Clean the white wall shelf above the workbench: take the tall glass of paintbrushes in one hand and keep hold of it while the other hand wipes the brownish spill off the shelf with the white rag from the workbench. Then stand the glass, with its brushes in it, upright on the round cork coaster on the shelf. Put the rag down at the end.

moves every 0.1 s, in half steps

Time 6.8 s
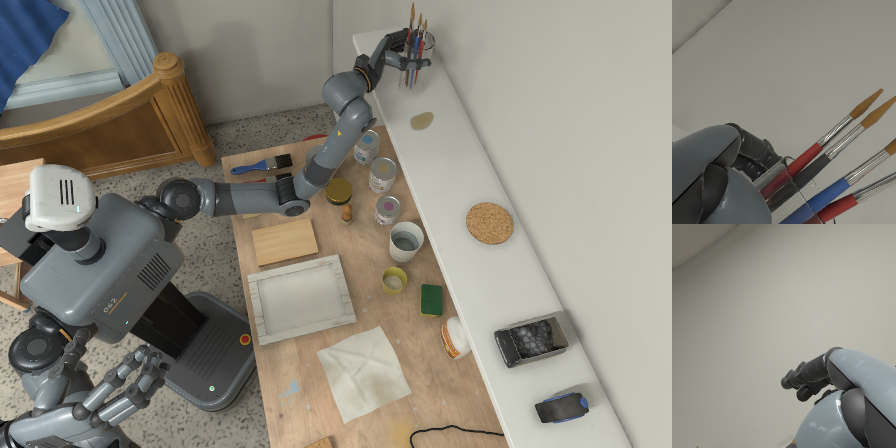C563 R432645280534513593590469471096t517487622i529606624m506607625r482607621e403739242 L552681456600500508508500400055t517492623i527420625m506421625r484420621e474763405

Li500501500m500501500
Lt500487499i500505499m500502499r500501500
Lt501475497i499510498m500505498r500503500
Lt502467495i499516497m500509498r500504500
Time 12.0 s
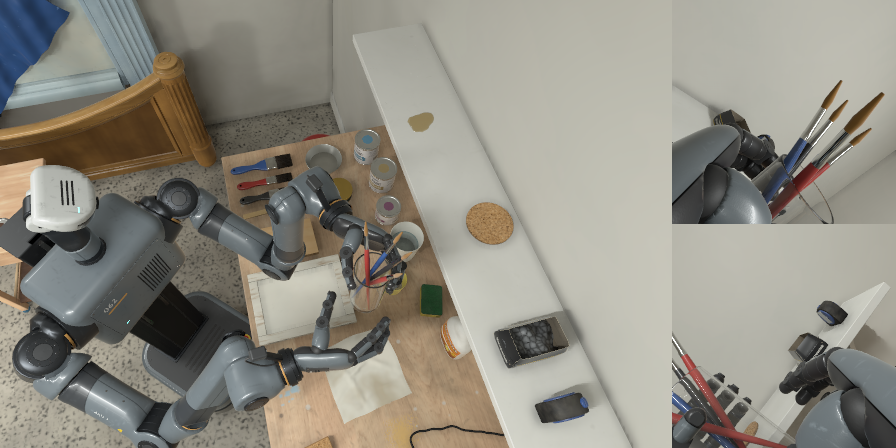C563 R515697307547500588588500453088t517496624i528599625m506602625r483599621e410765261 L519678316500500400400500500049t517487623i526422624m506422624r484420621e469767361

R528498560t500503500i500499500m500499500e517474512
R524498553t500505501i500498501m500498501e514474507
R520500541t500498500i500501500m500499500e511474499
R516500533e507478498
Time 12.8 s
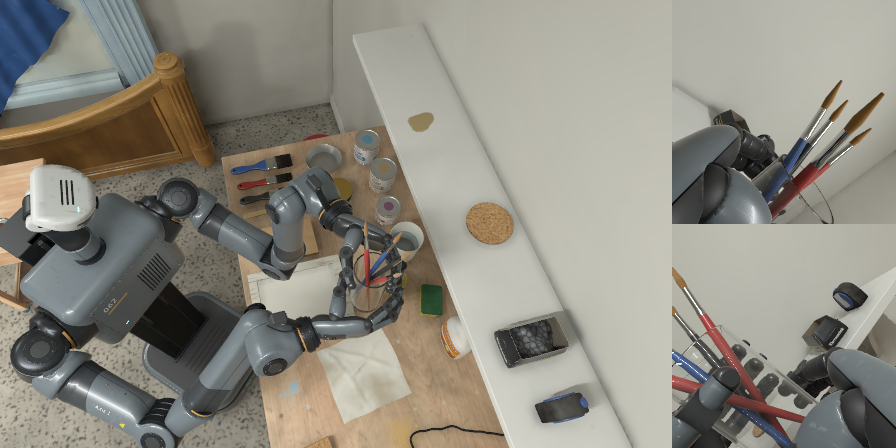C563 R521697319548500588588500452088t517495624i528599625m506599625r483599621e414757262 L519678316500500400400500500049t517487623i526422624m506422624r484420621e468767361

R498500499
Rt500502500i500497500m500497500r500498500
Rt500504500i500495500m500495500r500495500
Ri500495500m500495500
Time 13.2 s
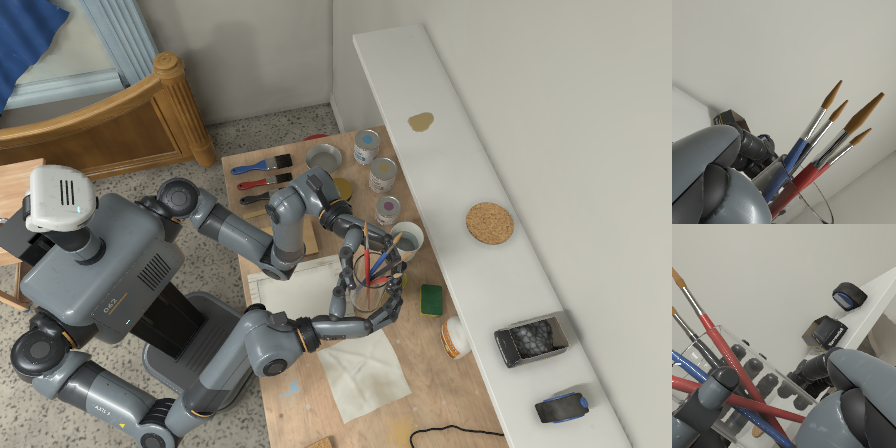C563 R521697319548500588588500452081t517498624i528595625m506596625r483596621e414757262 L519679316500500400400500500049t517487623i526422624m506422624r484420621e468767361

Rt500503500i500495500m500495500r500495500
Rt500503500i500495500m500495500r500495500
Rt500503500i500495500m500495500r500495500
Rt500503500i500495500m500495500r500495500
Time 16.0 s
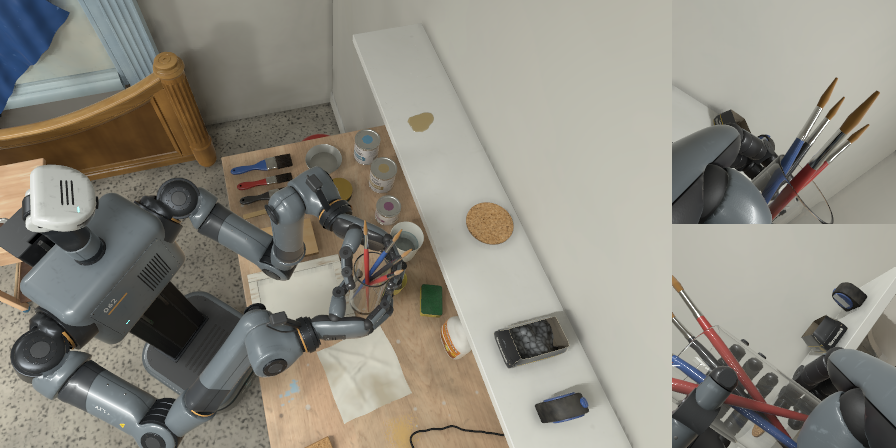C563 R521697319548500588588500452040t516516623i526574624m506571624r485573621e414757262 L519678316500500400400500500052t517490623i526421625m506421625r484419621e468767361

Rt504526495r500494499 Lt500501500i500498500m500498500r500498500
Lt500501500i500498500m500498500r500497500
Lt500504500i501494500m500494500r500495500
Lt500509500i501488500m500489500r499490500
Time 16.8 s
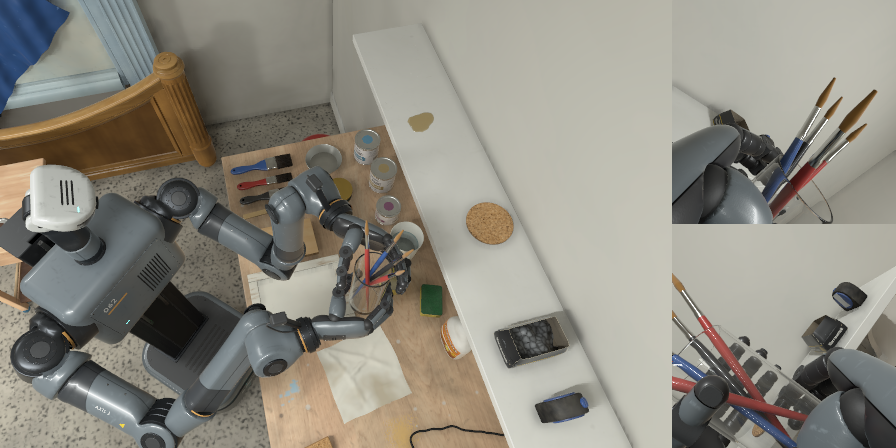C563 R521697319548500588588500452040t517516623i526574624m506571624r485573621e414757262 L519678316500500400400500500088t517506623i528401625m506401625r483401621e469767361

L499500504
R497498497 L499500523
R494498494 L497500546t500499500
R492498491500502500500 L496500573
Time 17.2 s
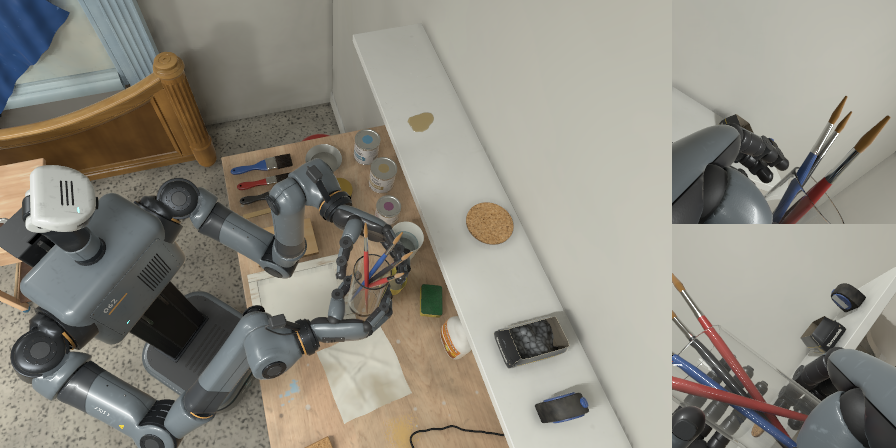C563 R521697318548500588588500452040t517516623i526574624m506571624r485573621e414758262 L519679322500500400400500500088t517506623i528401625m506401625r483401621e469767363

R491496489 L495504587502498501500
R490498486500502500500 L492526573513494498500
R489498483500502500500 L488550542525490496500
R488498481500504500500 L485562506531488496500
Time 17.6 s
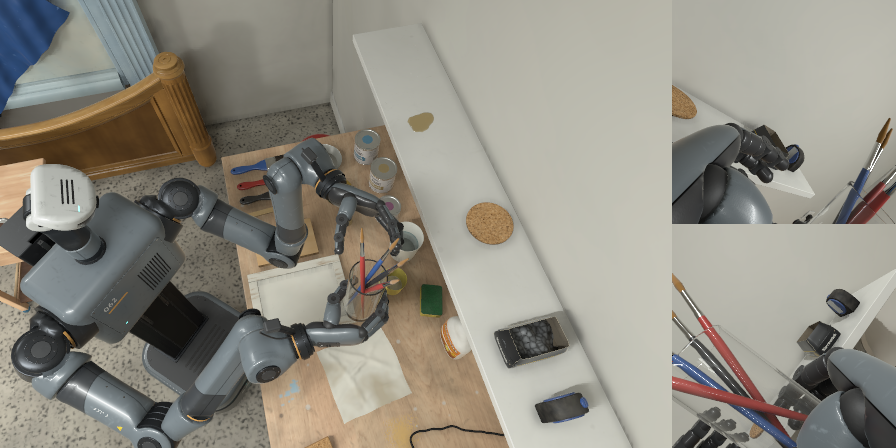C563 R519697315549500587587500451040t517516623i526574624m506571624r485573621e412759260 L518686335506512401400502494088t517505623i528401625m506401625r483401621e470770370

R487498476 L484568480535486495500
R486498474500504500500 L485568470535486495500
R486498474500504500500 L485568470535486495500
R484498473500504500500 L484568471535486495500
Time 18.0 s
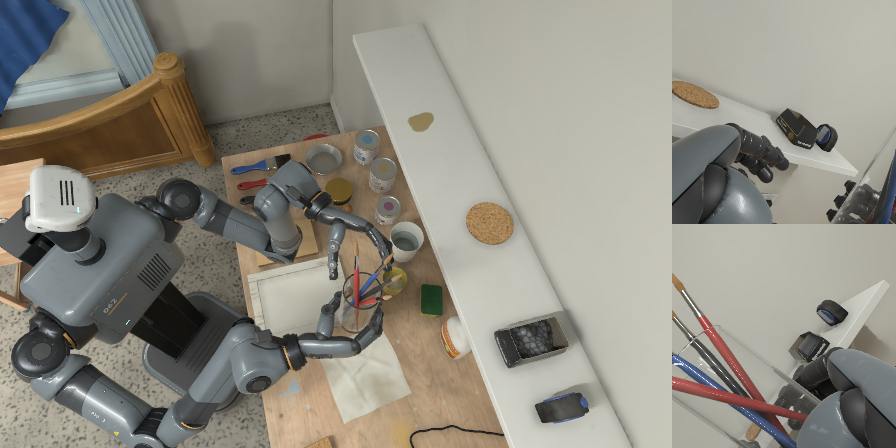C563 R516697310552500586586500448040t517516623i526574624m506571624r485573621e410761258 L516700330516533407401508486088t517505623i528401625m506401625r483401621e468776376

R483498475498504499500 L484568471535486495500
R482498473498504499500 L484572471535486495500
R483498471500504500500 L487576470535486495500
R483498469500506500500e486502480 L488582468534488495500
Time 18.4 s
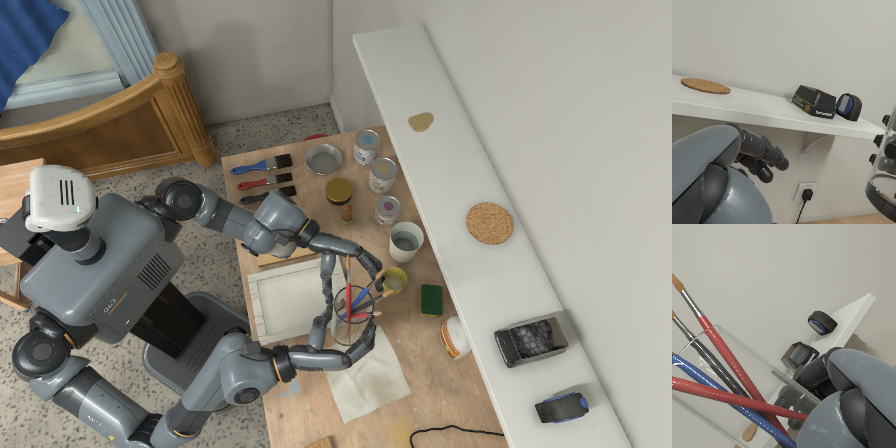C563 R513697304555500584584500445040t517516623i526574624m506571624r485573621e407763255 L513719323529557423404518477088t517505623i528401625m506401625r483401621e466782382

R483498471 L490592469534490495500
R483500471499504502500 L491598471534490495500e481528542
R482498473500504500500 L494602475529492495500e478526541
R484496473500506500500 L497604478525494496500e472530539
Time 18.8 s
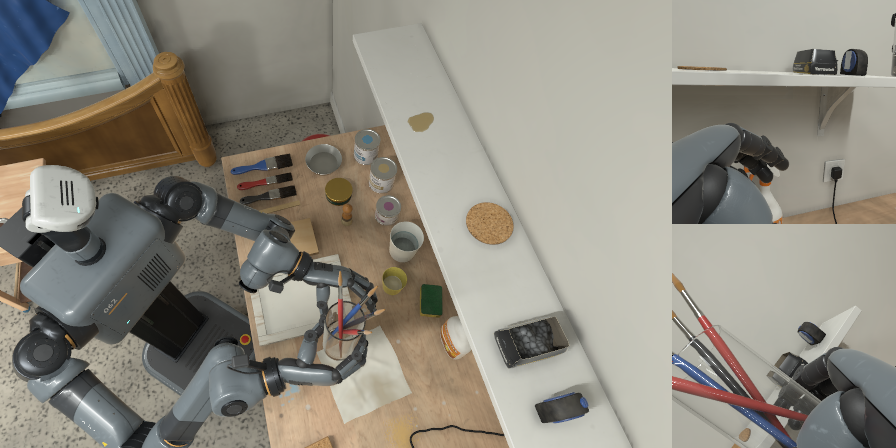C563 R509697297558500582582500442040t517516623i526574624m506571624r485573621e404764251 L512741318537571440407528476088t517505623i528401625m506401625r483401621e462788390

R484496473 L500606481522496497500e470530538
R484498471500504500500 L503608484518498498500e466530539
R484500471500504500500 L505608485515502499500e464528538
R484498473500504500500 L508606490511504499500e463526540
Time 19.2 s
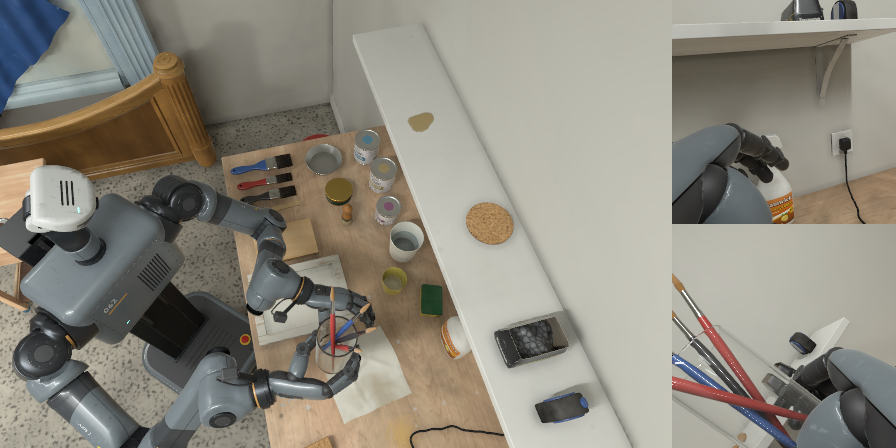C563 R506697292560499580580500440040t517516623i526574624m506571624r485573621e401765248 L513761315539577450408532478088t517505623i528401625m506401625r483401621e455794398

R485498476500504500500 L510606495508504501500e460524541
R486498480498504499500 L512608496506506502500e459520539
R488498481 L514608496504506501500e462516538
R489498482500502500500 L513608498504506499500e465514534
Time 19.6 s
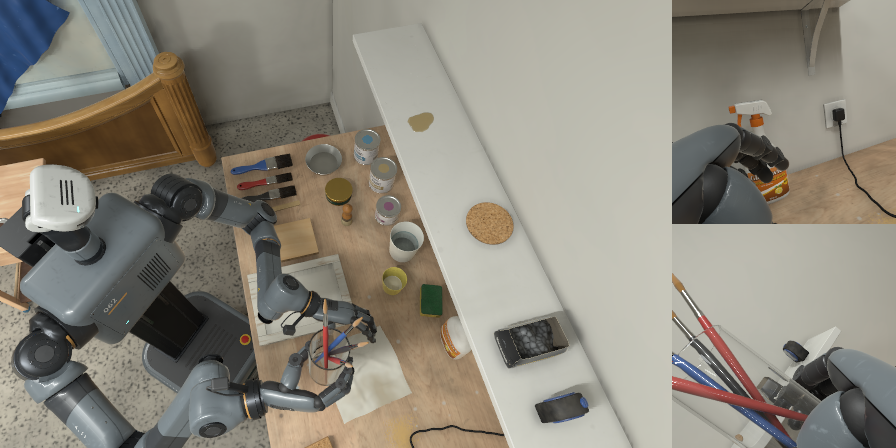C563 R503697286562500578578500438040t517516623i526574624m506571624r485573621e398766246 L516787314536580453407533484088t517505623i528401625m506401625r483401621e446798407

R491498484500502500500 L511606498504508499500e469512528
R491498489499502502500 L513602498504508501500e474510521
R492498491499502502500 L511594498502506501500e478508514
R492498491500502500500 L509574499502504501500
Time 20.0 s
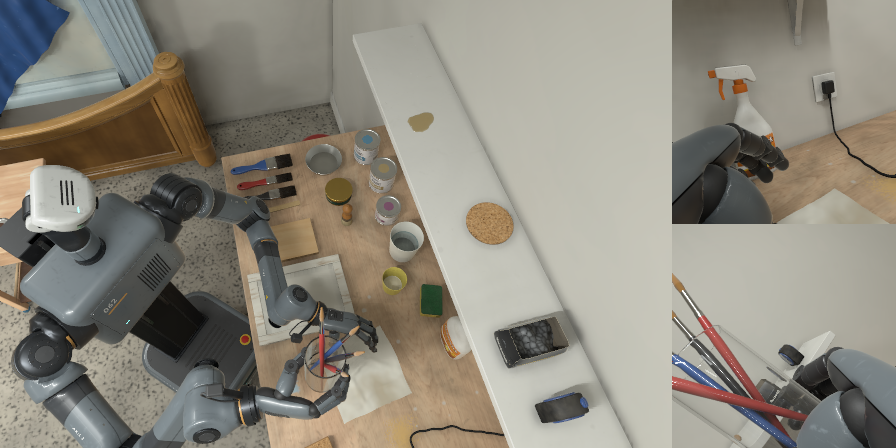C563 R502697284564500577577500436040t517516623i526574624m506571624r485573621e396766244 L519809313534582453406533490088t517505623i528401625m506401625r483401621e441800411

R494498492 L504552499
R496498494 L502526501500502500500
L500508500
hold
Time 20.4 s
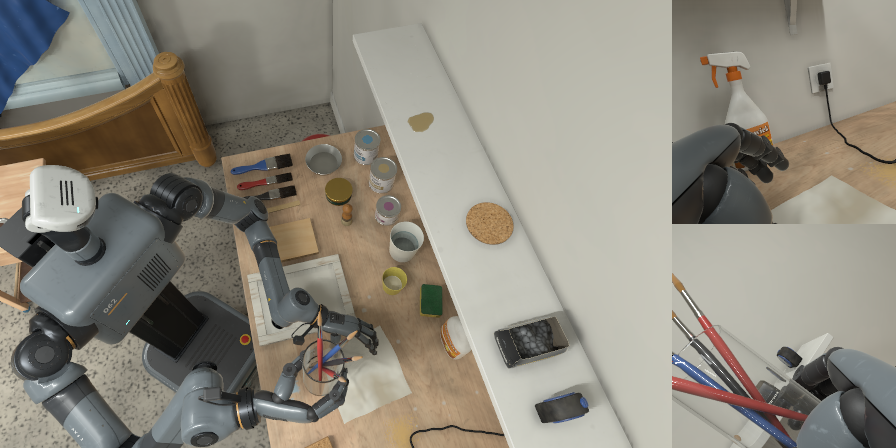C563 R501697282564500577577500436040t517516623i526574624m506571624r485573621e396767244 L519814313533582453406533491088t517505623i528401625m506401625r483401621e439801412

hold
R499498502
hold
R499498502 L498496499
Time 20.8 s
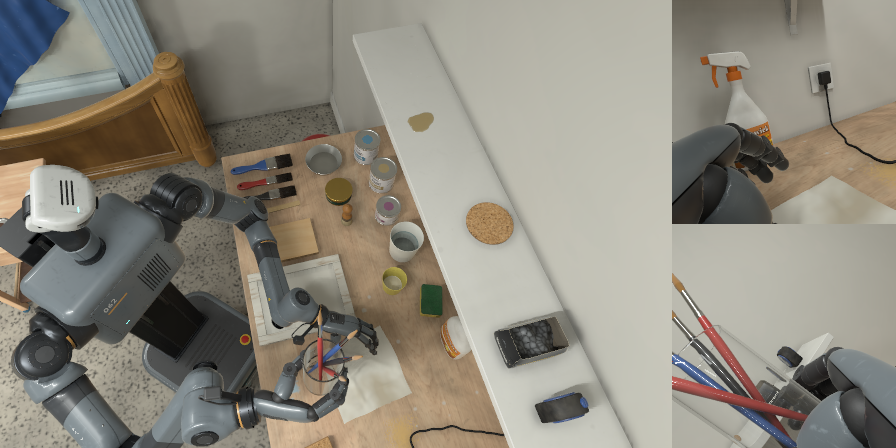C563 R501697283564500577577500436040t517516623i526574624m506571624r485573621e396767244 L519814313533582453406533491088t517505623i528401625m506401625r483401621e439801412

hold
Rr500494498
hold
hold
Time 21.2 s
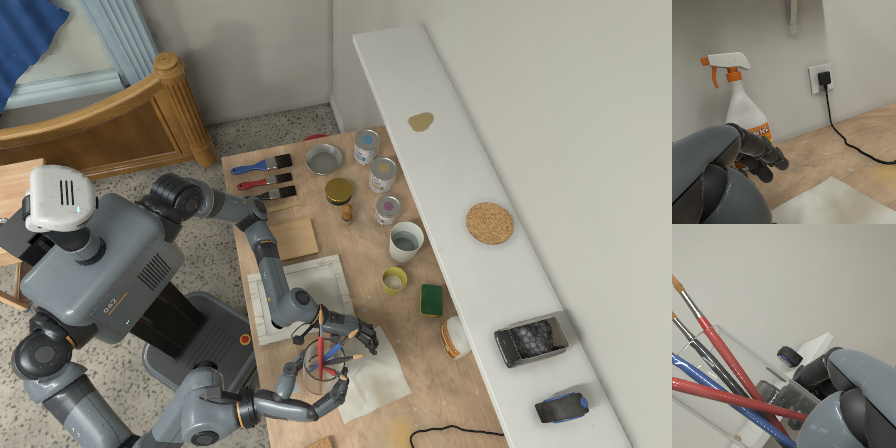C563 R501697283564500577577500436040t517516623i526574624m506571624r485572621e396767244 L519813313533582453406533491088t517505623i528401625m506401625r483401621e439801412

L504506495505500504500t500494500i500505500m500505500r500504500
L511514487511500510500
L515524480518500515500t500494500i500505500m500505500r500504500
L517530474523502519500t500496500i500505500m500505500r500504500
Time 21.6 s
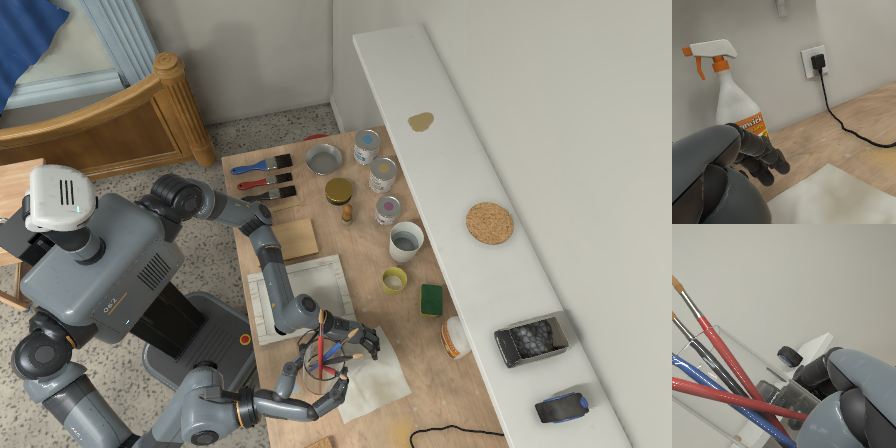C563 R501697283564500577577500436040t517516623i526574624m506571624r485572620e396767244 L521818310526589462404526494076t517499623i528407625m506406625r483405621e443800407

L520534471524502521500i500501500m500501500r500505500
L520534471524502523500t500491501i500504501m500502500e545480443
L520534473524500521500t500498500i500501500e543478443
L517536476523500519500t500494500i500504500m500502500
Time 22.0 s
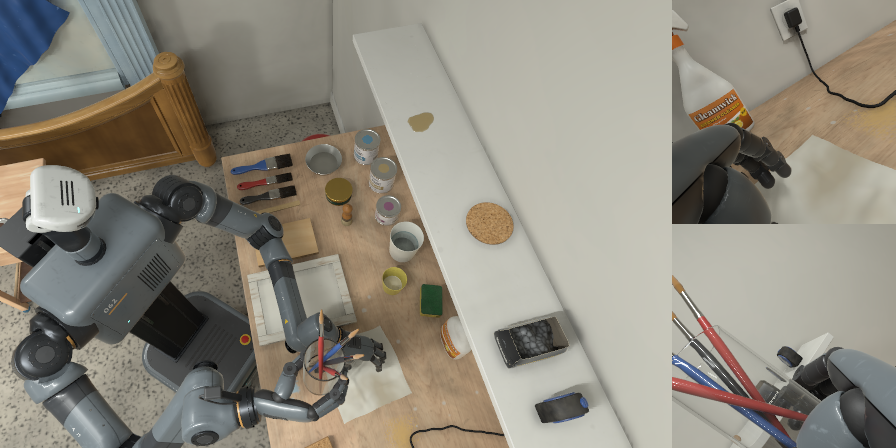C563 R501697283564500577577500436040t517516623i526574624m506571624r485572620e396767244 L525825305512596476401512498067t517493624i527410625m506408625r484410621e452796395

L512536483514502513500t499504500i500500499
L505536491508502507500
L501534498i500499500
L498528499
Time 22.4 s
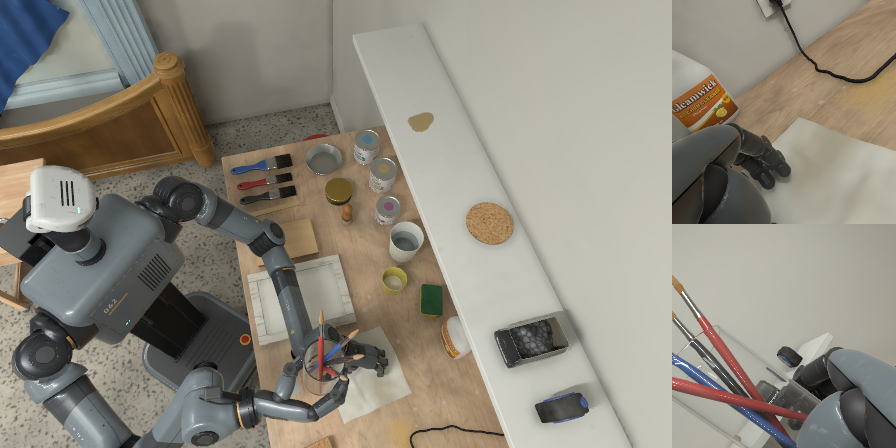C563 R501697283564500577577500436040t517516623i526574624m506571624r485572620e396767244 L527833302506599484400506499070t516497624i527410625m506409625r484410621e454795389

L497516501
hold
Lt500500499
Lt500501499
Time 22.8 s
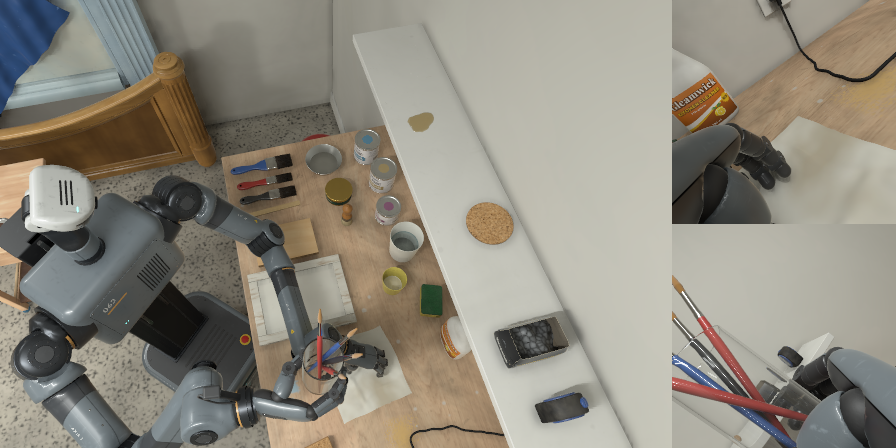C563 R501697283564500577577500436040t517516623i526574624m506571624r485572620e396767244 L526834302505598484400505500070t516496623i527410625m506409625r484410621e454795389

hold
L499508502
L499504502
hold
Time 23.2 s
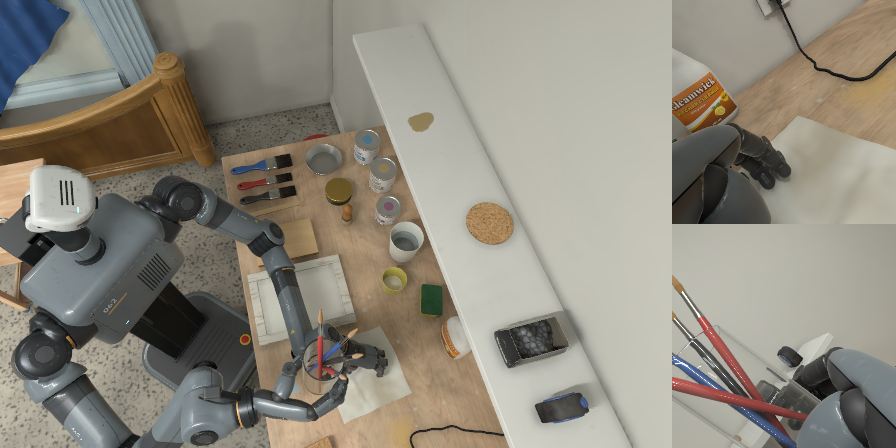C563 R501697283564500577577500436040t517516623i526574624m506571624r485572620e396767244 L526834302505599484400505500070t517496623i527410625m506409625r484410621e454795389

hold
Lt501500501
hold
Lt500495501i500503500m500503500r500502500
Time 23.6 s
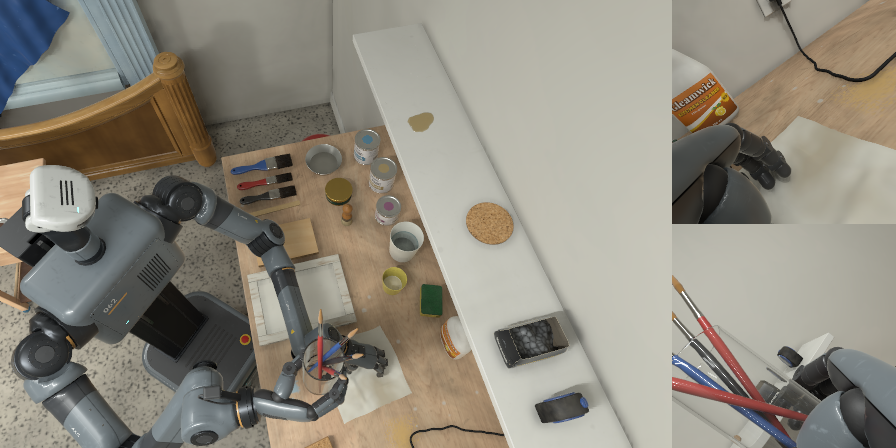C563 R501697283564500577577500436040t517516623i526574624m506571624r485572620e396767244 L526834303506599484400506500070t517496624i527410625m506410625r484410621e454795389

Lt500495500i500505500m500505500r500504500
Lt500496500m500505500r500504500
Lt500496500i500505500m500505500r500505500
Lt500495500i500505500m500505500r500504500
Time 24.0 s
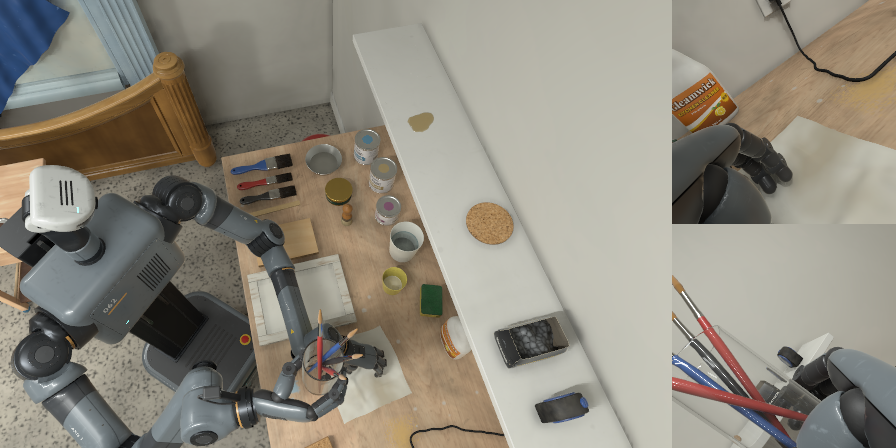C563 R501697283564500577577500436040t517516623i526574624m506571624r485572620e396767244 L526834302505599484400505500062t517495624i527417625m506416625r484415621e454795389

Li500505500m500505500r500505500
Lt500495500i500505500m500505500r500505500
Lt500495500i500505500m500505500r500505500
Lt500495500i500505500m500505500r500505500
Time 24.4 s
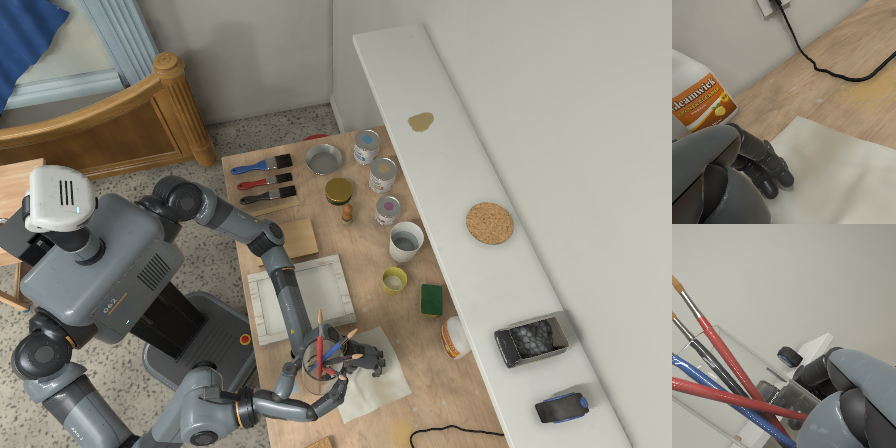C563 R501697283564500577577500436040t517516623i526574624m506571624r485572620e396767244 L526834302505599484400505500054t517493623i526422625m506421625r484420621e454795389

Lt500494500i500505500m500505500r500505500
Lt500494500i500505500m500505500r500505500
Lt500494500i500505500m500506500r500505500
Lt500494500i500505500m500505500r501506500
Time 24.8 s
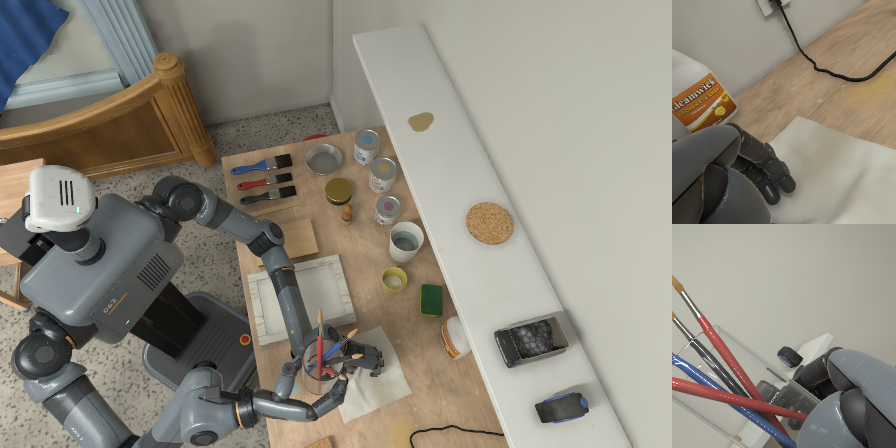C563 R501697283564500577577500436040t517516623i526574624m506571624r485572620e396767244 L526834302506599484400506500043t517489623i526429625m506429625r485427621e454795389

Lt500494500i500505500m500506500r501506500
Lt500494500i500505500m500506500r501506500
Lt500494500i499505500m500506500r501506500
Lt500494500i499505500m500506500r501506500
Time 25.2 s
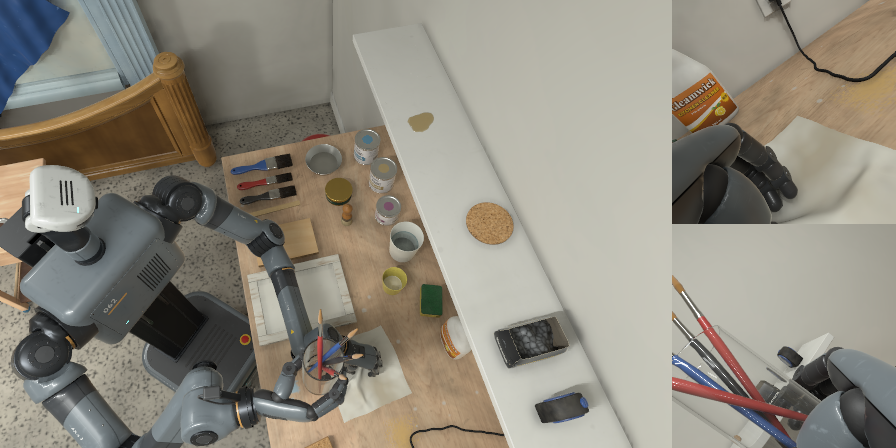C563 R501697283564500577577500436040t517516623i526574624m506571624r485572620e396767244 L526834302506598484400506500032t517484624i525435625m506436625r486435621e454795389

Lt500494500i499505500m500506500r501506500
Lt500494500i499506500m500506500r501506500
Lt500494500i499506500m500506500r501506500
L499504502t499494500i499506500m500506500r501506499
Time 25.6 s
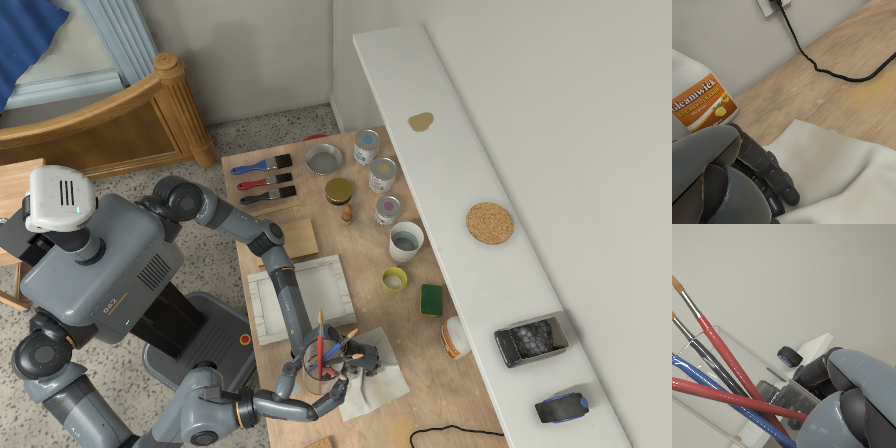C563 R501697283564500577577500436040t517516623i526574624m506571624r485572620e396767244 L526834302506598484400506500019t517478624i524442625m506443625r486442621e454795389

Lt499494500i499506500m500506500r501506499
Lt500493500i499506500m500506500r501506500
Lt500493500i499507499m500506500
Lt500493500i499506499m500505500r500505500
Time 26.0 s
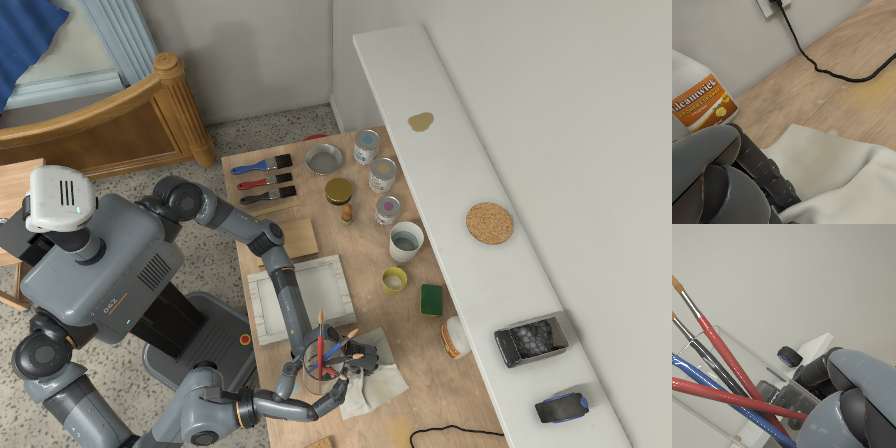C563 R501697283564500577577500436040t517516623i526574624m506571624r485572620e396767244 L526834302506598484400506500004t517470624i524449625m506451625r487449621e454795389

Lt500494500r500504500
Lt500494500i500502499
Lt500493500
Lt500492499
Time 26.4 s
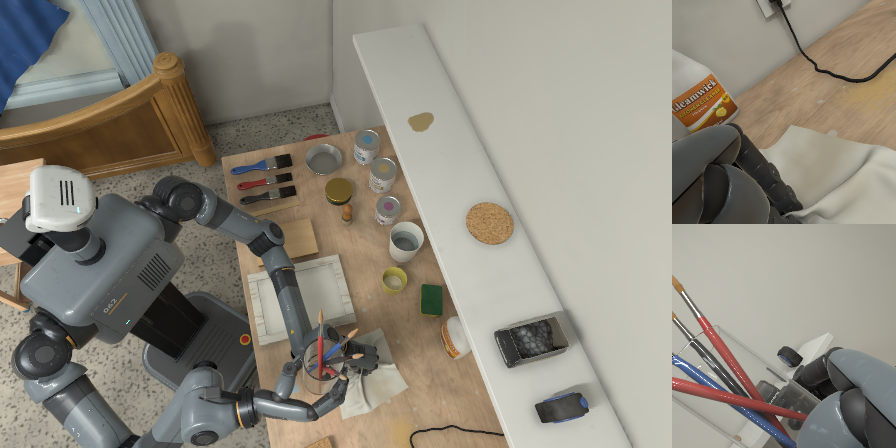C563 R501697283564500577577500436040t517516623i526574624m506571624r485572620e396767244 L526834302506598484400506500000t517468625i523453624m506452625r487452621e454795389

R500498500 Lt501490497i500503499m500503499
Lt502479492i499510496m500506497
Lt504469486i499516492m500509495
Lt504466485i499517491m500509495
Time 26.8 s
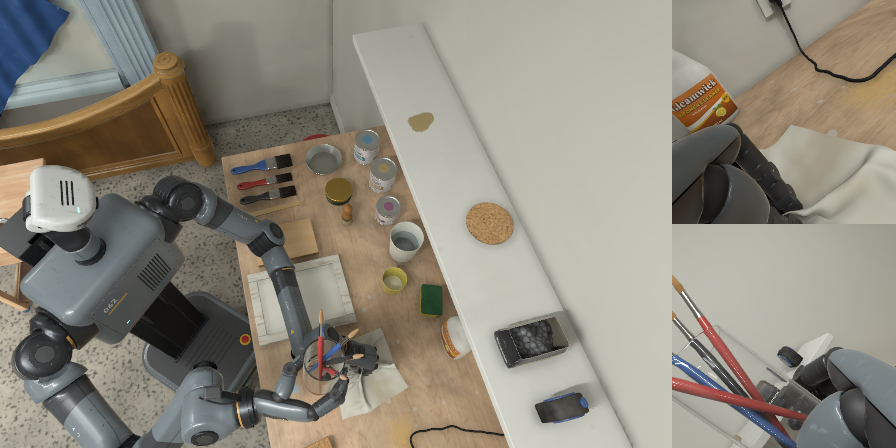C563 R501697283564500577577500436040t517516623i526574624m506571624r485572620e396767244 L526834302506598484400506500000t517466624i524452624m506453624r487452621e454795389

hold
hold
L499482502t504468486
L499458502498500499500
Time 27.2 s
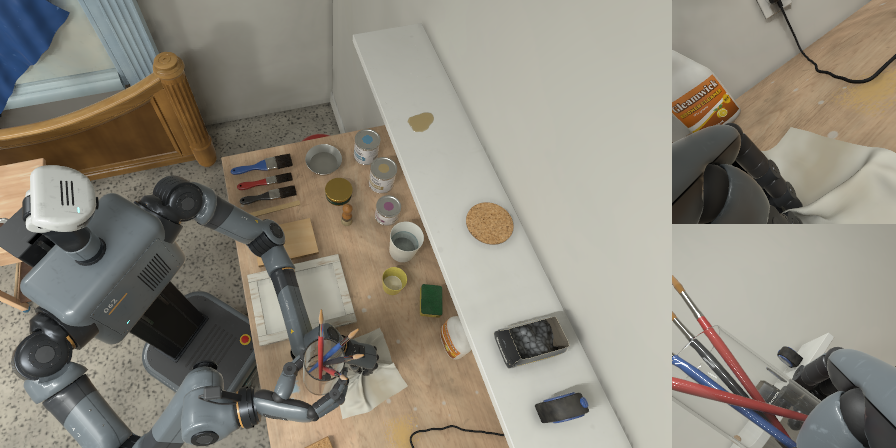C563 R501697283564500577577500436040t517516623i526574624m506571624r485572620e396767244 L526831303506599484400506500000t517465624i524451624m506453625r487452621e454795389

L496436505490498492500
L490428511482498483500t503475490i499515493m500507496e493502540
L488424517476498479500t502479493i499512495m500506497
L488424517472500476500t503476491i499514494
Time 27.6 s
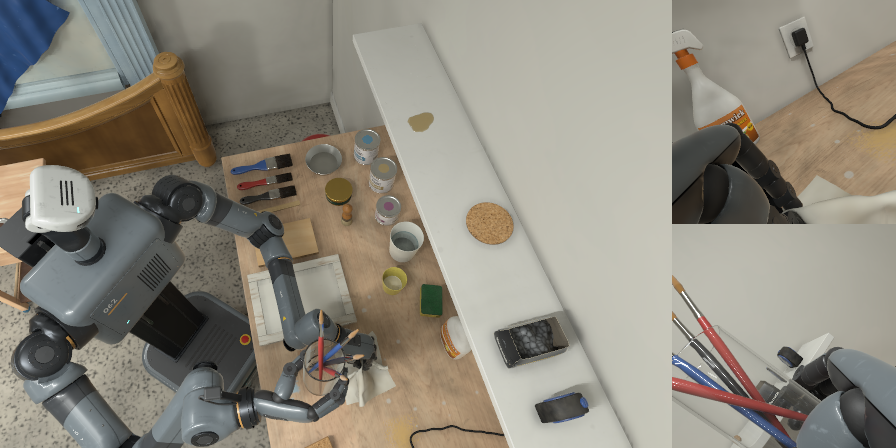C563 R501697283564500577577500436040t517516623i526574624m506571624r485572620e396767244 L525816304518594470402518497000t517465624i524451625m506453625r487452621e453796396

L488432515472500476500t503473489i499516493m500507496
L489438513474498476500t504471487i499517492m500508495
L490450509479498482500t504468486i498519491m500509495
L493466508485500488500
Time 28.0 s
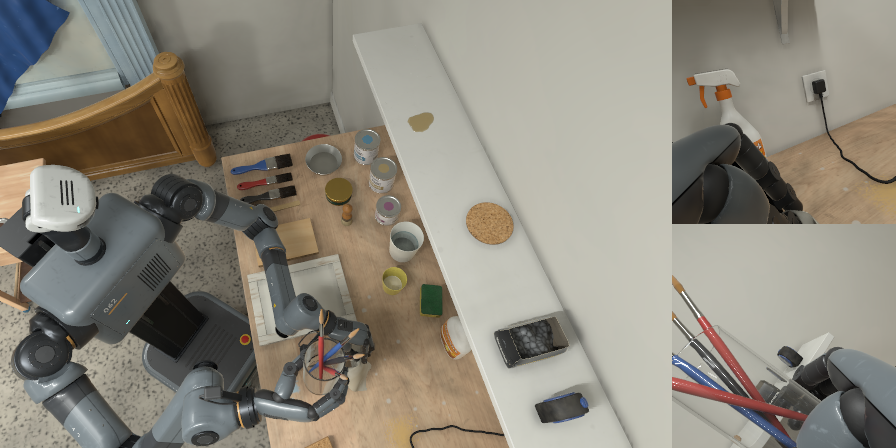C563 R501697283564500577577500436040t517516623i526574624m506571624r485572620e396767244 L523803307531584455405531492000t517465624i524451624m506453625r487452621e447798404

L496482505492500493500t504471487i499517492m500508495
Lt503478492i499512495m500506497
Lt502483495i499509497m500504498
hold
